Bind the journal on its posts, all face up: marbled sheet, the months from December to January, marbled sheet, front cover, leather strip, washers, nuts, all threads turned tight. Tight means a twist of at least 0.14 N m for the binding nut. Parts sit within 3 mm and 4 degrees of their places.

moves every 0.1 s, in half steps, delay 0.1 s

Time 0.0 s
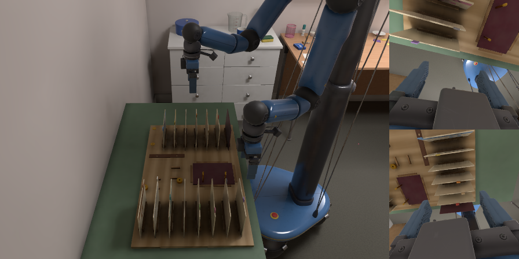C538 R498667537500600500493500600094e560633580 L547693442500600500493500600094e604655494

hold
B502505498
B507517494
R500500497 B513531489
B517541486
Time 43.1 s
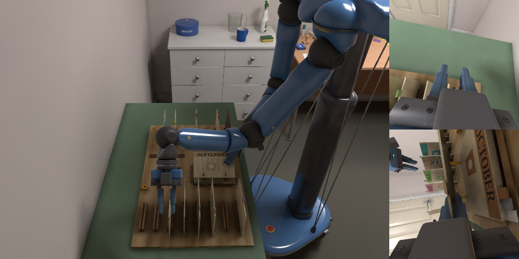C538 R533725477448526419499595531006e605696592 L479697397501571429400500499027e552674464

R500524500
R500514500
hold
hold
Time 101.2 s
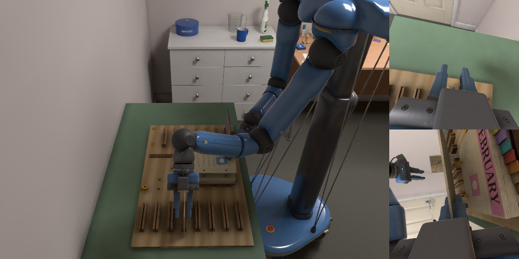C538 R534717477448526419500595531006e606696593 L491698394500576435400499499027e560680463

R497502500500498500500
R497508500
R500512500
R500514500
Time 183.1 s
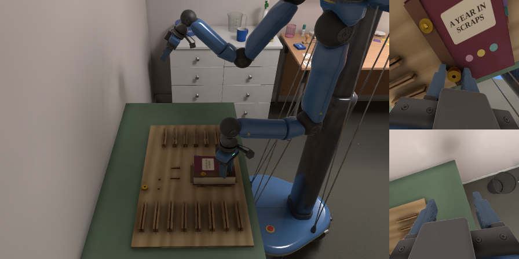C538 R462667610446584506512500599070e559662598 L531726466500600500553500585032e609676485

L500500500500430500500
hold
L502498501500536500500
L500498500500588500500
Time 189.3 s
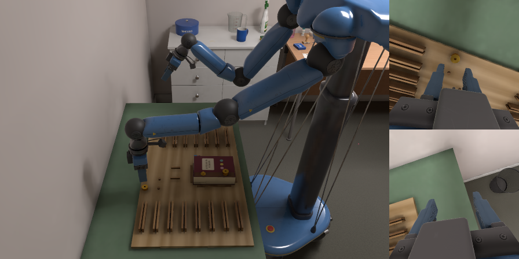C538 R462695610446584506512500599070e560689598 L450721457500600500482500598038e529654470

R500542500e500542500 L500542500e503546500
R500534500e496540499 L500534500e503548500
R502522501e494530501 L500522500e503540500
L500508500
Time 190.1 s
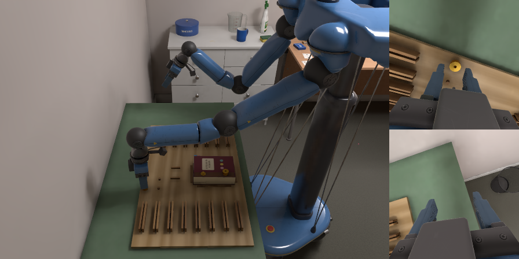C538 R462704610446584506512500599070e559700598 L450730457500600500482500598038e529666470

L500514503
L502526504
L502532504500500503500
L502532501
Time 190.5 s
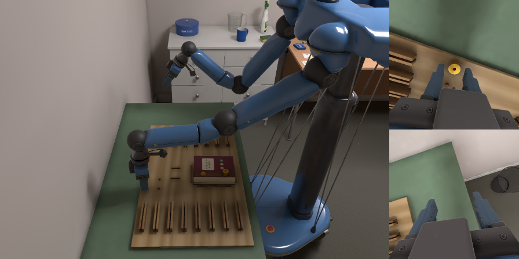C538 R462704610446584506512500599070e559700598 L450734457500600500482500598038e528666471

L500524500
L498514499500500500500
L500508500
L500504500
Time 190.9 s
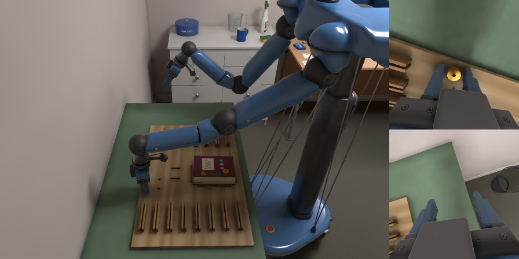C538 R462704610446584506512500599070e559700598 L450739457500600500482500598038e528665470

hold
L500500500500500500462
hold
hold
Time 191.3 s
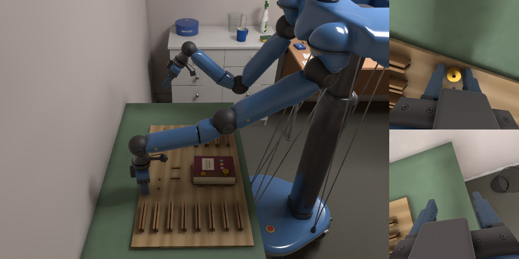C538 R462704610446584506512500599070e559700598 L450739457500600500482500598038e528664470

hold
hold
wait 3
R500496500 L500496500
R500486500e501486498 L500486500e502488501
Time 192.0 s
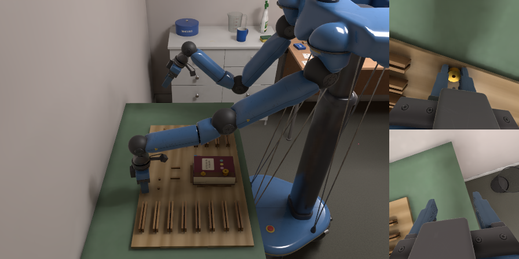C538 R462704610446584506512500599070e559700598 L450739457500600500482500598023e528664470

R500472500e501470498 L500472500e500470500
R501460498e500460500 L503458500e502464501
R503450500e497456500 L503448500e504466501
R502446501e496456499 L503448500e504466501
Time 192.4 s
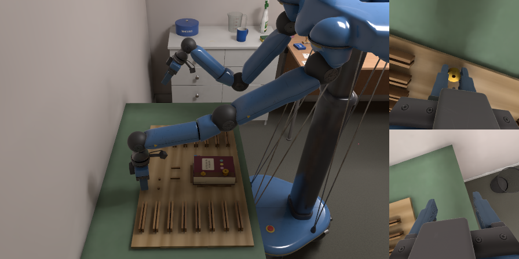C538 R461698610446584506512500599070e559694598 L450733457500600500482500598023e528659470

R500454500e497458500 L502456501e502462501
R500460500e500460500 L500460500e500460500
R500462500e501460498 L500460500e500458500
R500462500e501460498 L500460500e500458500
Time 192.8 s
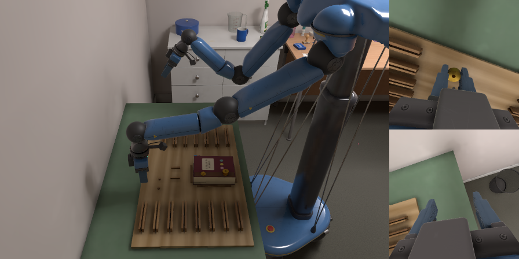C538 R462688610446584506512500599070e558685598 L450723457500600500482500598023e528651471

R500458500e500460500 L502460501e500460500
R502458501e500460500 L502458501e500460500
R500458500e501460498 L500458500e500458500
R500462500e501460498 L500460500e500458500
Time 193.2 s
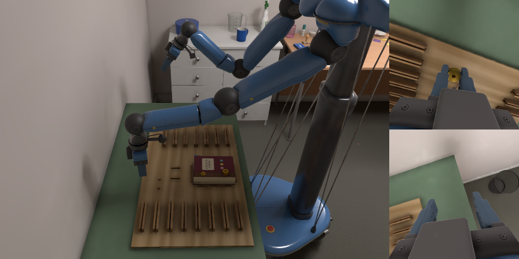C538 R462679610446584506512500599070e558676598 L450714457500600500482500598023e528642471

R500466500e504462498 L500466500e498456499
R502476501e507468497 L500478500e496456499
L501490498e498476499
hold
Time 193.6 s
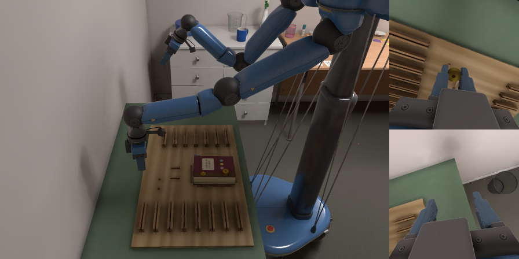C538 R461672610446584506512500599070e559668598 L450707457500600500482500598023e528632470

L500498500
hold
hold
R501498498 L509500501500486500500
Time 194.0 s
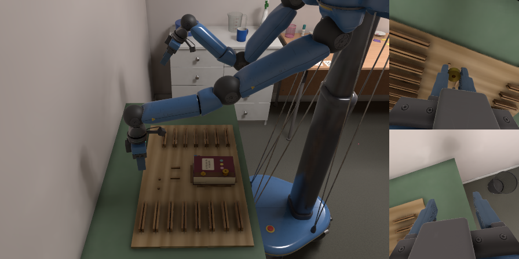C538 R461672610446584506512500599070e559667598 L450707457500600500482500598023e528632470

L522502503500468500500
L540508506501442498500
L554512507501418498500
L563514508501406498500
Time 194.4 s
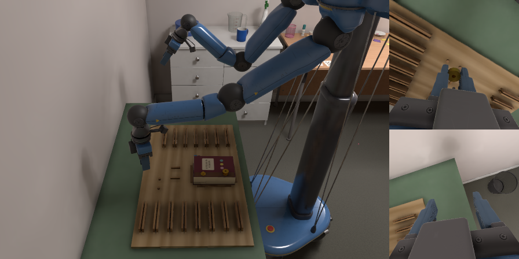C538 R461672610446584506512500599070e559667598 L455708458500600500458500591023e533641471

L567512509501400498500
L569512510501398498500
L569512510502398501500
L569512510502398501500
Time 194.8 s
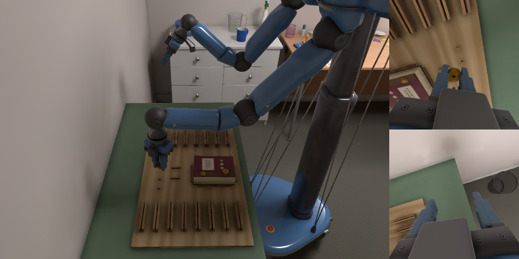C538 R461672610446584506512500599070e559667598 L469711460500600501407500537023e548658473

L572510509500398500500
L572510509501398498500
L572510509503398500500
L572510509502398501500
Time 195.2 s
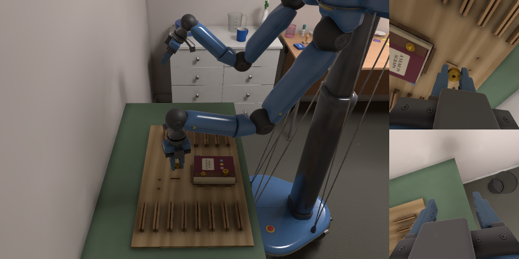C538 R462672610446584506512500599070e559667598 L485713462498600501408499461023e564669476

L573510510500398500500
L572506509501402498500
L567502509501410498500
L551498507501432496500
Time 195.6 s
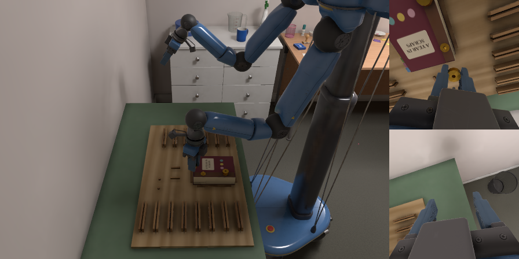C538 R462672610446584506512500599070e559667598 L501715464497600500461499408023e579676479

L531498505502458494500
L513498502501480496500
hold
L500500500
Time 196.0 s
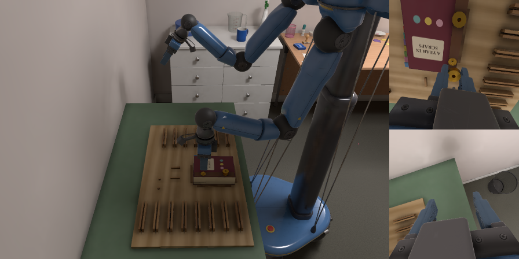C538 R462671610446584506512500599070e559667598 L509715465500600500496500400023e585678480

hold
hold
hold
L500512503
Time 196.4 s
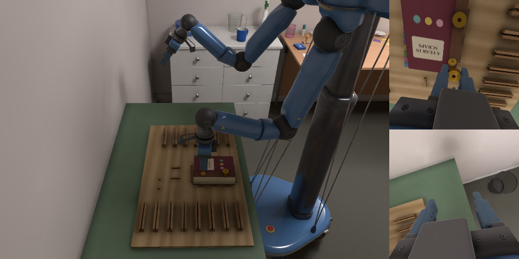C538 R462672610446584506512500599070e559667598 L509715465500600500496500400023e585678480

L498528506
L497532505
L499528502
L500520500
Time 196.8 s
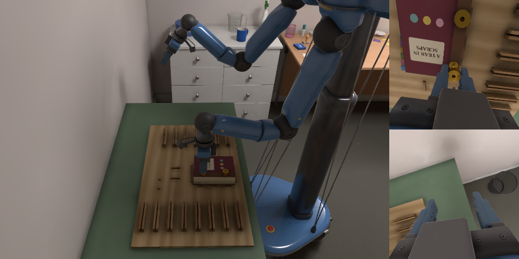C538 R461672610446584506512500599070e559667598 L509721466500600500496500400023e586678480

L500512500
L502510501
L502510501
L500508500
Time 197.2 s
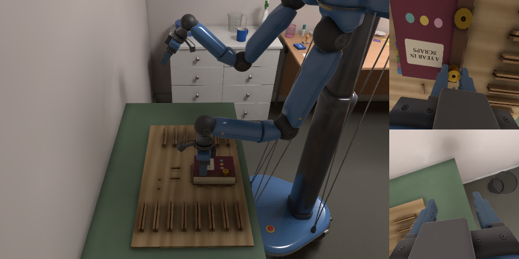C538 R462672610446584506512500599070e559667598 L509724466500600500496500400023e587678480

L500504500
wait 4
L502498501
hold
hold
L502498501500548500500
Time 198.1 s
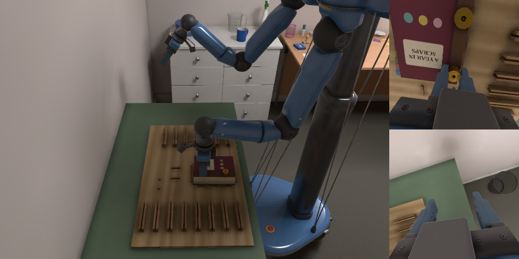C538 R461672610446584506512500599070e559667598 L509725466500600500496500400023e587678480

L502498501500598500500
L502500501500616500500
L502500501500616500500
L502500501500616500500
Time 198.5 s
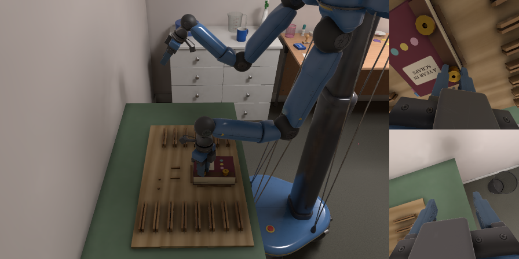C538 R461672610446584506512500599070e559667598 L509725466500600500432500426022e587678480

L502500501500618500500
L502500501500618500500
L502500501500616500500
L503500502500616500500
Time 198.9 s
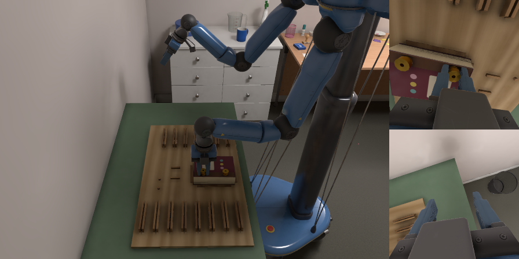C538 R461672610446584506512500599070e559667598 L509725466500600500400500506022e587678480

L503500502500618500500
L503500502500618500500
L503500502500616500500
L503500502500616500500
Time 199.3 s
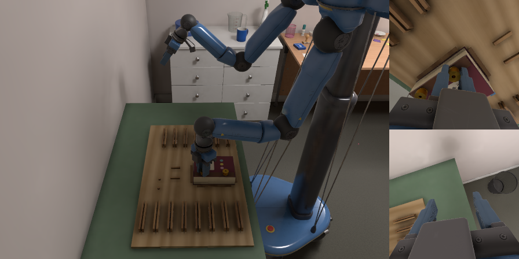C538 R461672610446584506512500599070e559667598 L509725466500600500442500582022e587678480

L503500502500618500500
L503500502500618500500
L504500501500616500500
L504500501500616500500
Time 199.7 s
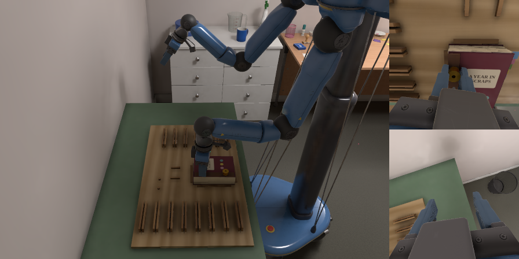C538 R461672610446584506512500599070e559667598 L509725466500600500527500596022e587678480

L504500501500618500500
L503500500500616500500
L503500500500616500500
L503500500500616500500
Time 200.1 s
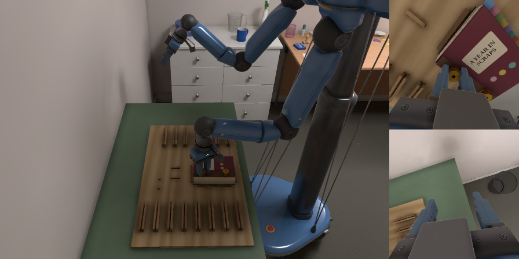C538 R461672610446584506512500599070e559667598 L509725466500600500592500539022e587678480

L502500501500618500500
L502500501500618500500
L502500501500618500500
L502500501500616500500
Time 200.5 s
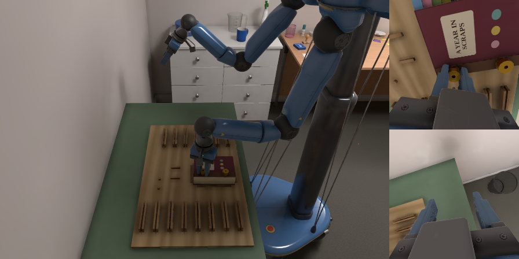C538 R462672610446584506512500599070e559667598 L509725466500600500588500453022e587678480

L502500501500610500510
L502500501500574500500
L502500501500532500500
L502500501500510500500
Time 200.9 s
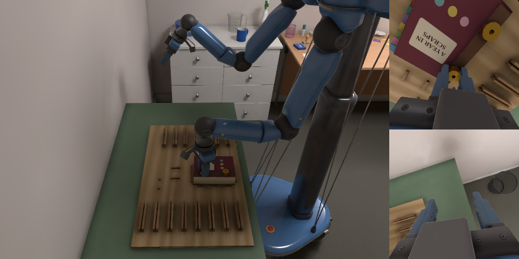C538 R461672610446584506512500599070e559667598 L509725466500600500540500408023e587678480

L500498500
hold
hold
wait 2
L500500500500450500500
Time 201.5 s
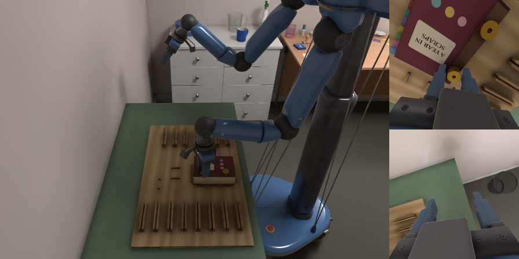C538 R462672610446584506512500599070e559667598 L509725466500600500538500408032e587678480

L500500500500402500500
L500500500500386500500
L500500500500382500500
L500498500500382500500
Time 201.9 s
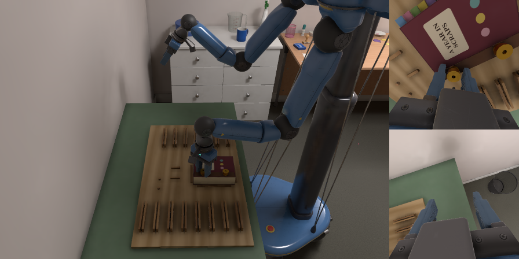C538 R462672610446584506512500599070e559667598 L509725466500600500583500444032e587678480

L500498500500384500500
L502500501500384500500
L502500501500382500500
L500500500500382500500
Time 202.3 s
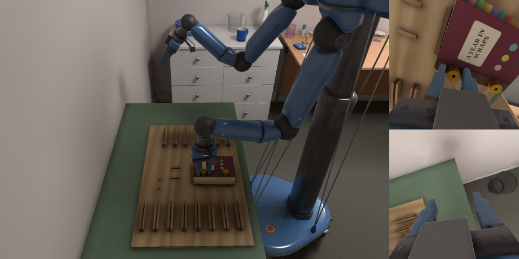C538 R462672610446584506512500599070e559667598 L509725466500600500595500530032e587678480

L500500500500384500500
L501498498500384500500
L501498498500382500500
L500500500500382500500
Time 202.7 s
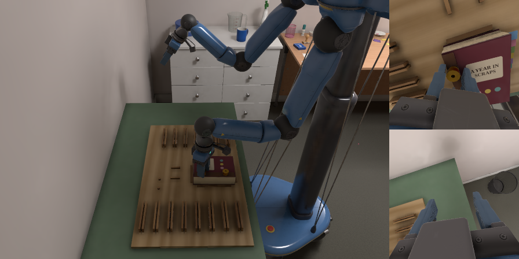C538 R462672610446584506512500599070e559667598 L509725466500600500536500593032e587678480

L500500500500382500500
L500500500500384500500
L500500500502384501500
L502500501502384501500
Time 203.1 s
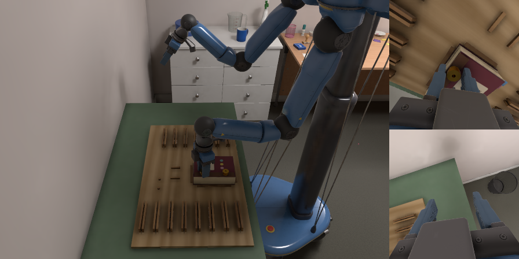C538 R462672610446584506512500599070e559667598 L509725466500600500450500586032e587678480

L502498501500382500500
L500498500500382500500
L500500500500384500500
L500500500500384500500
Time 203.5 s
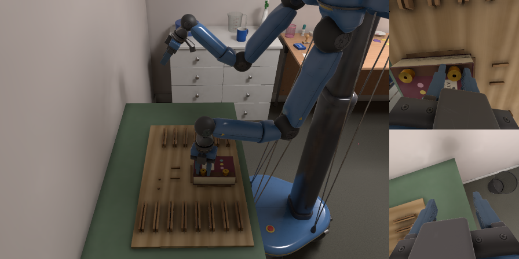C538 R462672610446584506512500599070e559667598 L509725466500600500401500515032e587678480

L500500500500384500500
L500498500500382500500
L500498500500382500500
L500500500500382500500
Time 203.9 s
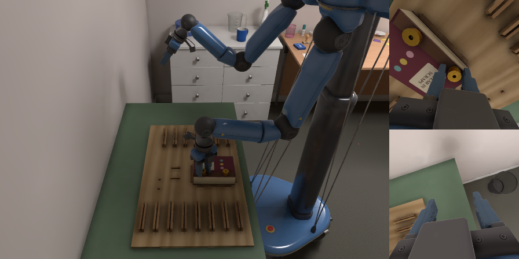C538 R462672610446584506512500599070e559667598 L509725466500600500426500432032e587678480

L502500501500390500468
L500500500500428500500
hold
L500500500500538500500
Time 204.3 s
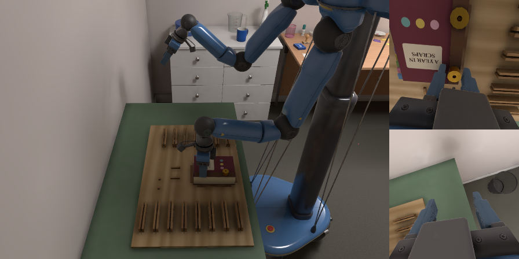C538 R462672610446584506512500599070e559667598 L509725466500600500493500400032e587678480

L502498501500592500500
L502498501500614500500
L502498501500618500500
L502498501500618500500
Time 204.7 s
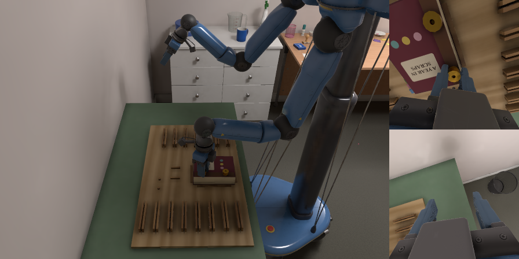C538 R461672610446584506512500599070e559667598 L509725466500600500442500418024e587678480

L502498501500618500500
L502498501500618500500
L502498501500616500500
L502498501500616500500
